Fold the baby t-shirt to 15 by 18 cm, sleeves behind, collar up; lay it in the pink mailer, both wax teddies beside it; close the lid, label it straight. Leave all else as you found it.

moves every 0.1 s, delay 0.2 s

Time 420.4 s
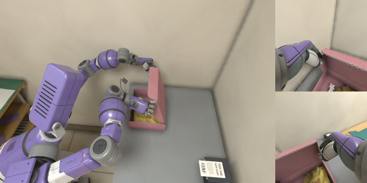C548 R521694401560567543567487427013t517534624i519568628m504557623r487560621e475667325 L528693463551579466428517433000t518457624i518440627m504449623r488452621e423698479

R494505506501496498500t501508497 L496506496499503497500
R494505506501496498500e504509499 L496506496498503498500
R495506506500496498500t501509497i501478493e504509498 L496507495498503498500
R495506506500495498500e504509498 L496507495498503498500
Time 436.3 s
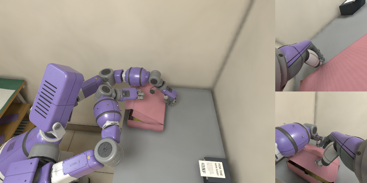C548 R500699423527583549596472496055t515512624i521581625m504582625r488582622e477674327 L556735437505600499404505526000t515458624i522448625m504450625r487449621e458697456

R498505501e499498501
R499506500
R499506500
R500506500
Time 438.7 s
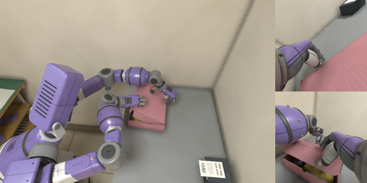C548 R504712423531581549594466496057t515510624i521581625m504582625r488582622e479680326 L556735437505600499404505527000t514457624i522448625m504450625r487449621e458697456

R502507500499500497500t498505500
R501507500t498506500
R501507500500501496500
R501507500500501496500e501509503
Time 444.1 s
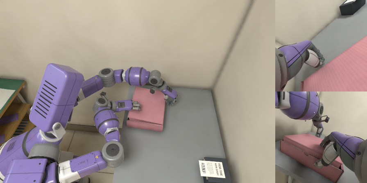C548 R496729424541585534590457496064t515507624i521586625m504587625r487589622e477700337 L556735437505600499404505527000t515458624i521448626m504449625r487449621e458697456

R499506501e498498505
R499506501499501501500r500496500
R499505501499501501500
R500504501
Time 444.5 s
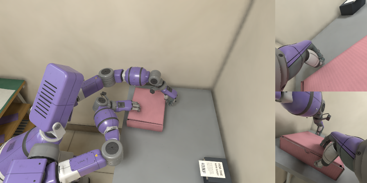C548 R496731424541586530591458496064t515507624i521586625m504587625r487586621e477699338 L556735437505600499404505527000t515458624i521448626m504449625r487449621e458697456

hold
hold
Rr500496501
R500502500500500501500
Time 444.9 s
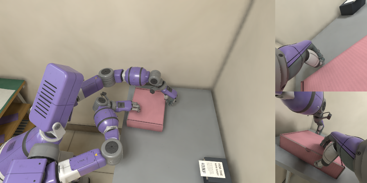C548 R496732424541587529591459496064t515507624i521586625m504587625r487586621e476700339 L556735437505600499404505527000t515458624i521448626m504449625r487449621e458697456

R500500500t500501500m500499500r501495501 L500499500
R499492500 L502494500
R499481498t500503500i500497500m500497500r500495500 L503487500
R505470490501500498500t500505500m500499500r499500500e505482488 L502477499
R512465481501500496500t500511500i500494500m500497500r499500500e507470480 L500471498
R517471474501500496500t500502500i500499500m500499500e508471472 L500474496
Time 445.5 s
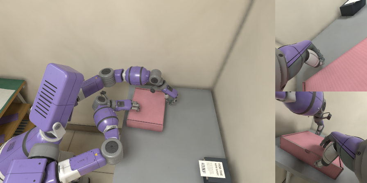C548 R495729424540587529591459496063t515508624i521585625m504585625r488582622e476698339 L557733437505600499404505527000t515458624i521448626m504449625r487449621e459696456

R521480469501500496500t500508500i500495500m500496500e509483465 L500480496
R523488466501500496500t500498500i500499500e509494462 L500485497500499499500
R523492466500501496500t500499500i500498500r500498500e507496463 L500489496i500503499
R524492463500501496500m500498500e505496461 L500490496499499499500
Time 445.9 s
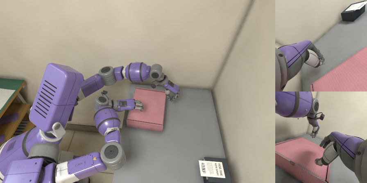C548 R502716414545584530589454496053t515515624i521581625m504583625r487582622e480688327 L557722436505600499404506527000t515458624i521448626m504449625r487449621e460691454

R524493462500501496500t499500500i500499500m500498500r500497500e503498460 L500491495499499499500
R526495460500501496500t500504500i500498500m500499500e501500458 L500493495500499498500
R527496459500501496500t500502500m500498500r500498500e498499457 L500494494
R527497460500501496500t501504500i500498500e496500459 L500495495499499499500
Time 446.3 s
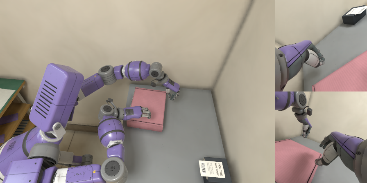C548 R513713398550581530586449495051t515514624i521579625m504580625r487580622e482687311 L557717434507600498403507525000t515458624i521448626m504449625r487449621e460689454

R527498461500502496500t501508499i500495499m500496499r500498499e495503461 L500495495
R528499462500502497500t500501500i500499500m500499500e493504463 L500497496500499499500
R528498463500501496500t500505500i500496500m500498500r500498500e491504465 L500495496
R528500463500500496500t499497501i500501501e490506467 L500497497500500499500
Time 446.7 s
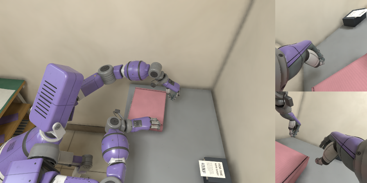C548 R525711381556578529582444493043t515519624i521576625m504577625r487578622e481687292 L557715432509600498403509524000t515458624i521448626m504449625r487449621e459689454

R528503465500500496500t500499500i500499500m500498500r500498500e490507471 L500499496
R529502466500500495500e489506473 L501498496
R530503465499500495500t500501500i500499500m500498500r500498500e489507476 L500498497
R531505466499500496500t500504500i500498500m500499500e490506480 L500499497
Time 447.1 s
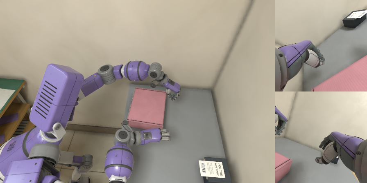C548 R537711365560575529579439493040t515520625i521575626m504575625r487576622e477689278 L557714430510599498403511523000t515458624i521448626m504449625r487449621e459688454

R532506467500500496500t500501500m500498500r500498500
R529506470500500496500t500504500i500497500r500499500 L501499498
R525505474500500496500t500499500i500499500 L500500498
R519504481500501497500 L500500498
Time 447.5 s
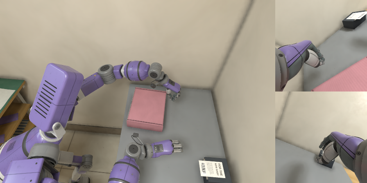C548 R551713351565571528575434493037t515522624i521573625m504574625r487574622e472692268 L557713429510599498403511523000t515458624i521448626m504449625r487449621e460687454

R513503487500501498500 L500500499
R506502494
R502500498
hold
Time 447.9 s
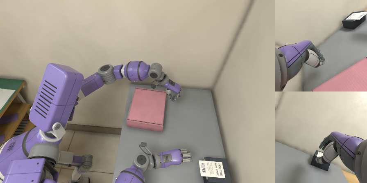C548 R559715342568568527572431493036t515521624i521572625m504573625r487573622e470695265 L557713428510599498403511523000t515458624i521448626m504449625r487449621e460687453

hold
R502506498500500498500t500501500r500499500e500502500
R504512495499500496500t500501500
R508518491498500494500t500505500i500497500m500499500
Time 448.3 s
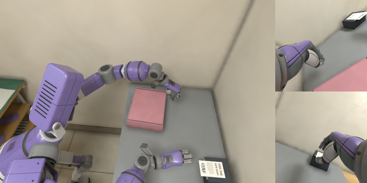C548 R560715341568568527572431493036t515521624i521572625m504573625r487573622e470696265 L557713428510599498403511523000t515458624i521448626m504449625r487449621e460687453

R512520489498501493500t500502500i500499500m500498500r500498500
R514519490498501492500t500503500i500498500m500499500
R516518491498501492500t500507498i500496499m500497499
R517514492498501492500t500499500i500499500m500499500r500499500e503515507
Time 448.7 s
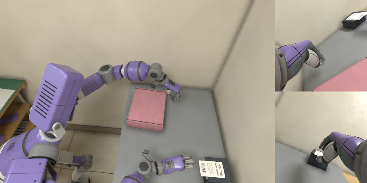C548 R564722337574562525565424494032t515524624i521570625m504571625r487572622e470701265 L557713428510599498403511523000t515458624i521448626m504449625r487449621e460687453

R518511494499500492500t500499500m500498500r500499500e504512509
R520508495499500494500t500500501i500500501m500501500
R522506496499500497500t500499500m500499500r500499500
R522503496500500498500t500502500i500498500r500499500
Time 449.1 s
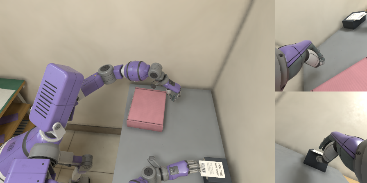C548 R572728334581554523556417496029t515525624i521569625m504570625r487570622e471708267 L557713428510599498403511523000t515458624i521448626m504449625r487449621e460687453

R519502497500500498500t500499500i500499499r500499500
R515500498m500498500r500499500
R510500499i500501500
R505500500
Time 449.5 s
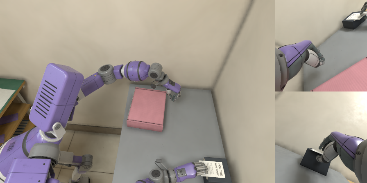C548 R581729333583551523553415497027t515526624i521567625m504569625r487569621e473711273 L557713428510599498403511523000t515458624i521448626m504449625r487449621e460687453

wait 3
Rm500501500r500497500
Rt500505499i500497499m500499500
Rt500502500i500498500r500498500
Ri500499500m499500500r500499500
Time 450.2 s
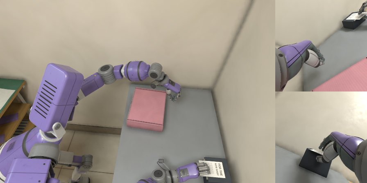C548 R583729333583551523553415496028t515526624i521568625m504568625r487568621e474712275 L557713428510599498403511523000t515458624i521448626m504449625r487449621e460687453

Rt500504499i500498500m500499500
Rt500499500i500501500m500501500
Rt500504499i500498499m500499500
Rt500499501i500499500
Rt500501500i500499500m500500501
Rt500504499i500497500m500499500
Rt500502500i500498500m500496500r500497500
Ri500501500m500499500
Rt500504500i500499500m500499500
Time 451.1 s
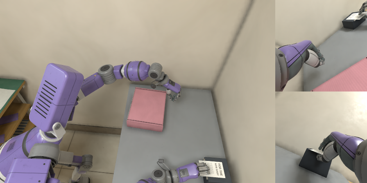C548 R583729333583551523553415496019t515532623i521564625m504566625r487566621e474712275 L557713428510599498403511523000t515458624i521448626m504449625r487449621e460687453

Rt500498500i500501500
Rt500502500i500498500m500498500
Rt500498501i500500501
Rt500501500i500501500m500499500
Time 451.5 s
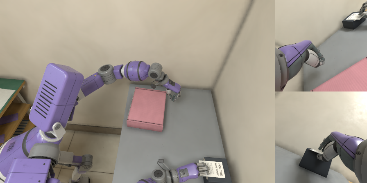C548 R583729333583551523553415496017t515533624i521563625m504565625r487563621e474712275 L557713428510599498403511523000t515458624i521448626m504449625r487449621e460687453

Rt500505498i500497499m500498499
R499499500t500502500i500496500m500497500r500497500
Rt500502500i500498500m500499500
Rt500504499i500497499m500499499r500498500
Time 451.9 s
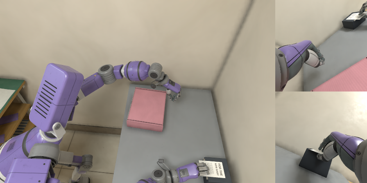C548 R583729333583551523553415496013t515535623i521562625m504562625r487563621e474712275 L557713428510599498403511523000t515458624i521448626m504449625r487449621e460687453

Rt500499501i500499500m500499500
Rt500497501i500501501m500500501r500497500
Rt500501500i500500501m500500501
Rt500500501m500499500r500498500
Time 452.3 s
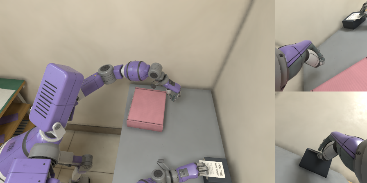C548 R583728333583551523553415496009t515536623i521559625m504561625r487560621e474712274 L557713428510599498403511523000t515458624i521448626m504449625r487449621e460687453

Rt500501500m500499500
Rt500504499i500497499m500498499
Rt499500500i500499500m500499500
Rt500504499i500498499
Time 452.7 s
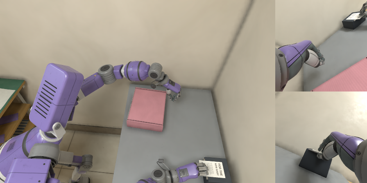C548 R583728333583551523553415496009t515536624i521559625m504560625r487557621e474712274 L557713428510599498403511523000t515458624i521448626m504449625r487449621e460687453

Rt501507498i500497499m500499499
Rt500499500i500499500m500498500
Rt500499500i500501500m500499500
Rt500502499i500499500m500499500r500499500
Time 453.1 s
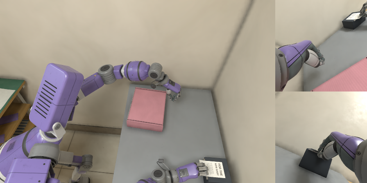C548 R583728333583551523553415496002t516541623i521556624m504559624r487558622e474712274 L557713428510599498403511523000t515458624i521448626m504449625r487449621e460687453

Rt501508498i500496499m500498499
Rt501506498i500497499m500499499
Rt501506498i500497499m500498499r500498499
hold
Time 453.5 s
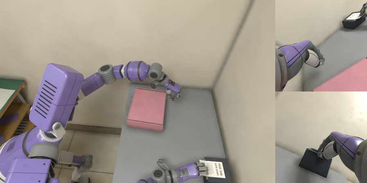C548 R583728333583551523553415496000t516542623i521555624m504558625r487558622e474712274 L557713428510599498403511523000t515458624i521448626m504449625r487449621e460687453

Ri499497499
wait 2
R500499500
R500496500
R501494500t500505499
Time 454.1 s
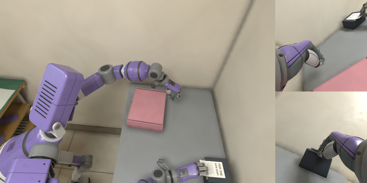C548 R583728333583551523553415497000t516542622i520555624m504557624r487557621e474712274 L557713428510599498403511523000t515458624i521448626m504449625r487449621e460687453

R501494500
R501494500i500496499e501493500
R501493500
R501493500i500495498m500498500
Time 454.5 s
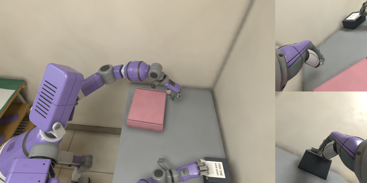C548 R583727333583551523553415497000t515543623i520556624m504557624r487556621e474711274 L557713428510599498403511523000t515458624i521448626m504449625r487449621e460687453

R502495499t500505498
R502495499
R502494500i500496499
R502494500
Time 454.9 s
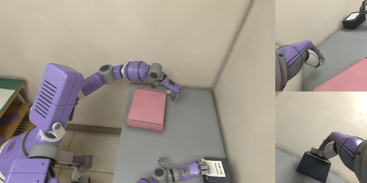C548 R584724333583551523553415496000t515543623i520555624m504556625r487556621e475708274 L557713428510599498403511523000t515458624i521448626m504449625r487449621e460687453

R502495500
R502495500i500495498
R502494500
R502494500
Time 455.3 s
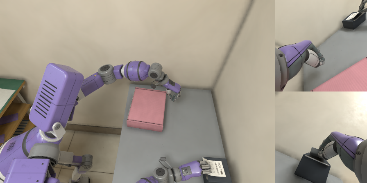C548 R585722333583551523553415496000t515543623i521555625m504556625r487556621e475707275 L557713428510599498403511523000t515458624i521448626m504449625r487449621e460687453

R503495500i500496499
R503495500m500498499
R502495500t501506498
R502494500
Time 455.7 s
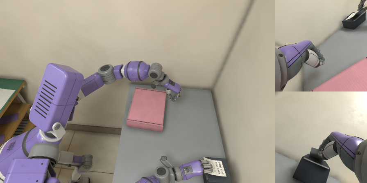C548 R586719332583551523553415496000t515543623i521555624m504556625r487556621e475706275 L557713428510599498403511523000t515458624i521448626m504449625r487449621e460687453

R502495500
R502495500
R503495499i499495498
R503495499
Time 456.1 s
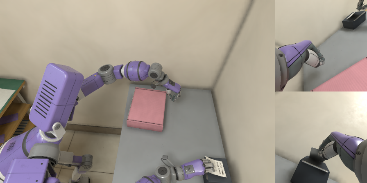C548 R587717332583551523553415496000t515543623i521555625m504556624r487556621e476705276 L557713428510599498403511523000t515458624i521448626m504449625r487449621e460687453

R502495500
R501494500
R501494500
R502494500
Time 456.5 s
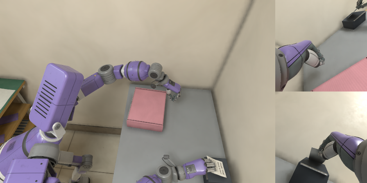C548 R588715332583551523553415496000t515543623i520555625m504556624r487556621e476704276 L557713428510599498403511523000t515458624i521448626m504449625r487449621e460687453

R502495500e501494501
R501495500e500493500
R500494499
R499494500
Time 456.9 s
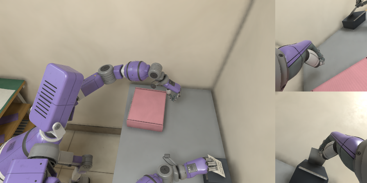C548 R588713332583551523553415497000t515543623i520555625m504556624r487556621e476702277 L557713428510599498403511523000t515458624i521448626m504449625r487449621e460687453

R499495500
R499494500
R499494500
R499494500
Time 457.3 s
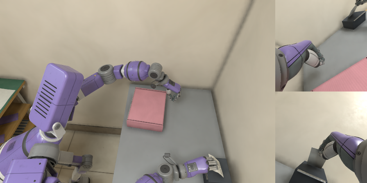C548 R588710332583551523553415496000t515543623i520555625m504556624r487556621e476700276 L557713428510599498403511523000t515458624i521448626m504449625r487449621e460687453

R499495500
R499495500
R498495500
R498495500
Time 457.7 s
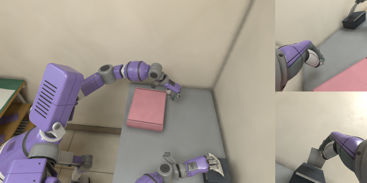C548 R588708332583551523553415496000t515543623i520555625m504556624r487556621e476699276 L557713428510599498403511523000t515458624i521448626m504449625r487449621e460687453

hold
hold
hold
B499502500
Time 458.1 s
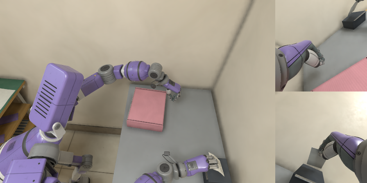C548 R587706332583551523553415496000t515543623i520555625m504556624r487556621e476698275 L557713428510599498403511523000t515458624i521448626m504449625r487449621e460687453

B494507500
B487515500
B481523500
B477529500
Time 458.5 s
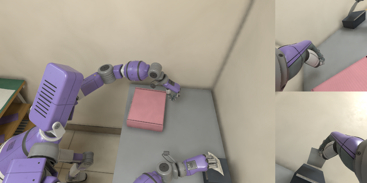C548 R586706334583551523553415496000t515543623i520555625m504556624r487556621e475698276 L556713429510599498403510523000t515458624i521448626m504449625r487449621e459687454

B475531500
R500500501 B476529500
B478526500
B484520500
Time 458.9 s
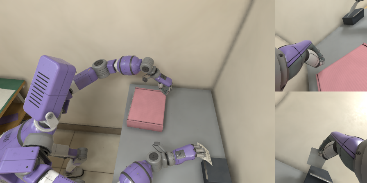C548 R575706346583551523553415496000t515543623i520555625m504556624r487556621e465698287 L545713442510599498403511523000t515458624i521448626m504449625r487449621e449687465

B490512500
hold
hold
hold
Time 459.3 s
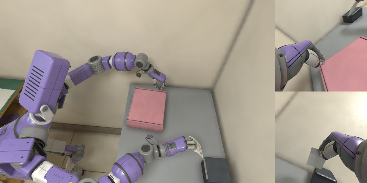C548 R568706353583551523553415497000t515543623i520555625m504556624r487556621e457698296 L538713449511599497403511523000t515458624i521448626m504449625r487449621e441687474

hold
hold
hold
hold
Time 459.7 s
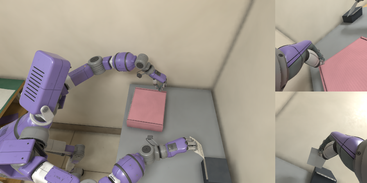C548 R569706352583551523553415496000t515543623i520555625m504556624r487556621e458698295 L539713448510599498403511523000t515458624i521448626m504449625r487449621e441687474

R496500507
R490499515500501500500 L501500500
R485499523 L501501500500501500500
R481499529501502500500 L501501500
R479499532e505497511 L502501500500501500500
